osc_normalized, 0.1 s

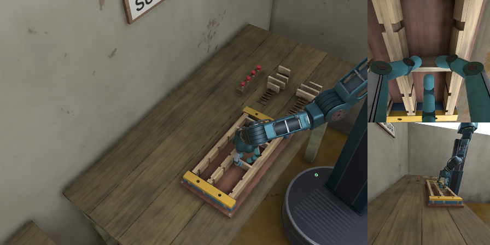R 512 -242 69, 4 2 -100, 30 95 3, 28, tips 0 -22 152, 19 11 153, -19 11 152. Base. Camera 1109 301 1260, -34 -55 -77, -80 60 -7

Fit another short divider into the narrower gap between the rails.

[-0.068, -0.039, 0.046, 0.000, 0.000, 0.000, 0.62, 0.000, 0.000, 0.000, 0.000, 0.000, 0.000, 0.000, 0.000, 0.000, 0.000, 0.000, 0.000]
